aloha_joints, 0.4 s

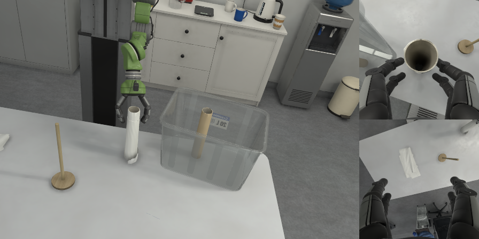R joints -2 61 53 4 106 164 32, 655 -178 533, 0 0 -100, 24 97 0, 126, tips 18 -74 147, 18 74 147, -18 74 147, -18 -74 147. L joints 4 -31 35 102 148 87 -103, 474 257 178, 51 15 -84, 29 -96 0, 61, tips 19 39 147, 18 -39 147, -18 -38 147, -18 39 147. Torso joints 828. Camera 1392 401 908, -80 3 -60, -8 98 15
[0.079, -0.546, 0.609, 1.777, 2.577, 1.525, -1.803, 0.49, 0.019, 0.039, 0.147, 0.018, -0.039, 0.147, -0.018, -0.038, 0.147, -0.018, 0.039, 0.147, -0.034, 1.060, 0.932, 0.071, 1.847, 2.858, 0.554, 1.00, 0.018, -0.074, 0.147, 0.018, 0.074, 0.147, -0.018, 0.074, 0.147, -0.018, -0.074, 0.147, 0.828]

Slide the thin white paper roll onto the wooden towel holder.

[0.073, -0.546, 0.606, 1.776, 2.576, 1.519, -1.795, 0.23, 0.019, 0.028, 0.146, 0.018, -0.028, 0.146, -0.018, -0.027, 0.146, -0.018, 0.027, 0.146, -0.034, 1.060, 0.932, 0.071, 1.847, 2.858, 0.553, 1.00, 0.018, -0.074, 0.147, 0.018, 0.074, 0.147, -0.018, 0.074, 0.147, -0.018, -0.074, 0.147, 0.828]
